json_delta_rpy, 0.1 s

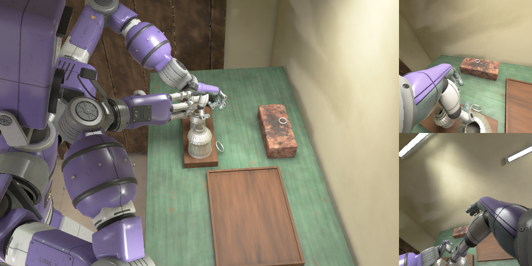R 358 91 491, 8 87 -49, 100 -7 4, 96, tips 15 -12 123, 21 106 124, 4 106 125, -13 107 122. L 467 384 159, 26 -29 -92, -65 -75 6, 29, tips 15 -16 107, 16 -77 108, 6 -43 75, -10 -40 66. Base. Camera 495 -559 1060, -6 69 -72, 100 8 -1

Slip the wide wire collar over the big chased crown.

{"left": {"position": {"x": 14.2, "y": 5.4, "z": -3.6}, "rotation": {"roll": 0.6, "pitch": 2.7, "yaw": 2.4}, "grip": 0.31}}
